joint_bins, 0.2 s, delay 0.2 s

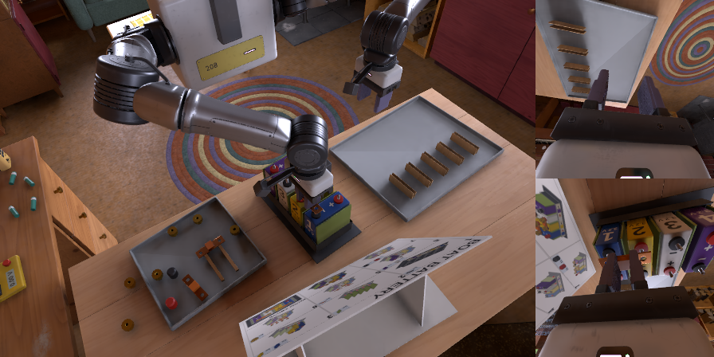R joints 114 14 -122 82 -62 70 -40, 583 -60 157, 0 0 -100, -100 -9 0, 17. L joints 112 48 -103 116 -76 87 -19, 457 206 208, 0 0 -100, -100 -9 0, 47. Torso joints 478. Base. Camera 954 -295 799, -57 23 -79, 48 87 -10

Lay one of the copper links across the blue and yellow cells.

126 128 127 128 126 126 128 0 128 128 128 128 128 128 128 127 128 128 128 128
